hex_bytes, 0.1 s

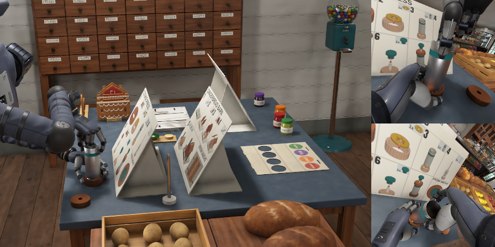R -346 774 1773, 0 100 0, 96 -1 -29, 53, tips 16 12 124, 24 80 125, 6 80 125, -10 42 56, -22 42 51. L -352 888 1768, 31 58 -76, -95 24 -20, 66, tips 16 -13 124, 21 -98 126, 3 -90 126, -13 -86 121, -26 -83 109. Camera 1731, 0 36 93, 100 1 0

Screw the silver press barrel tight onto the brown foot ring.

8058018008018045C35498007EF8008008138008008118008017F28277FF7F2823800800800800800800779800800800800800800800800800800800800800800800
